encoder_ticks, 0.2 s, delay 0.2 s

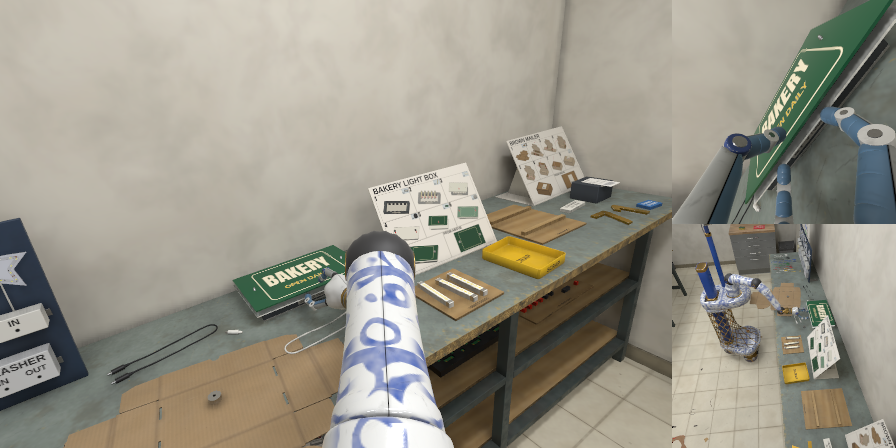R joints 36 74 4 67 131 48 26, 775 -315 80, 98 0 -18, -18 1 -98, 60, tips 0 -6 146, 47 27 147, -46 27 146. Torso joints 584. Base. Camera -36 60 594, 82 -44 -36, -51 -86 -10
2462,2887,2096,2815,3541,2591,2343,60,0,-6,146,47,27,147,-46,27,146,584,0,0,2048

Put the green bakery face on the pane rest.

2450,2920,2107,2766,3551,2584,2342,60,0,-6,145,47,27,146,-46,27,146,584,0,0,2048
